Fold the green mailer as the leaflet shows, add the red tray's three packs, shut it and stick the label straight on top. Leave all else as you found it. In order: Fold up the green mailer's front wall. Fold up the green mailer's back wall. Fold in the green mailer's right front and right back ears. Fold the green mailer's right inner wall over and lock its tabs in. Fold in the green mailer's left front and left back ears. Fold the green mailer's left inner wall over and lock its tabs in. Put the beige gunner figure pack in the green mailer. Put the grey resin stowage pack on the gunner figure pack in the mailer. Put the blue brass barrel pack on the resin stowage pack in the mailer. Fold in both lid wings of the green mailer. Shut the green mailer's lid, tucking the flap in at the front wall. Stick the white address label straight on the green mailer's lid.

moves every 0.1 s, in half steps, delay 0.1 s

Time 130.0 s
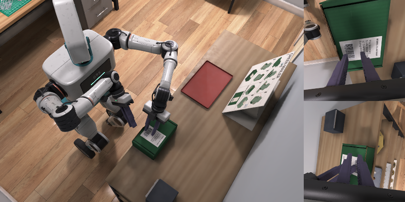C562 R486799374537572442440567544014e427727351 L507815375480593470581499441034e532764469

L557450579485498503500
L554450580486498504500
L555450578487500503500
L547458566489500501500
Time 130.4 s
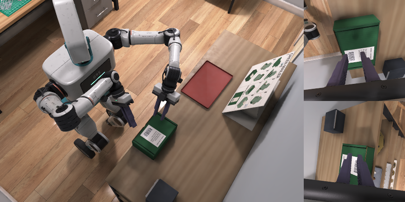C562 R486799374537572442440567544014e427727351 L519803392479589459582493443034e535764491

L525478536493500502500
L505496509
hold
hold
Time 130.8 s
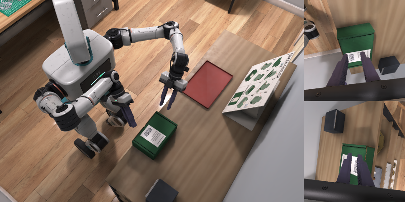C562 R486800374537572442440567544014e427727351 L526797401477586454582491443034e535765502

hold
hold
hold
hold
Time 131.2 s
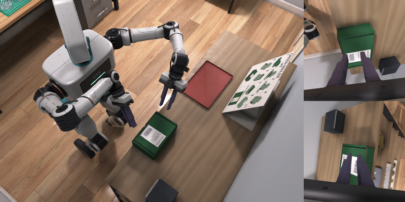C562 R486799374537572442440567544014e427727351 L526797401477586454582491443034e535765502

hold
hold
hold
hold
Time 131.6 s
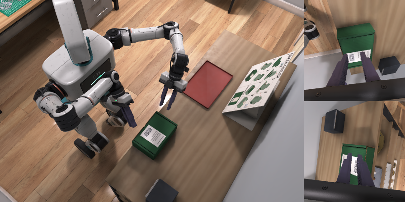C562 R486799374537572442440567544014e427727351 L526797401477586454582491443034e535765502

done
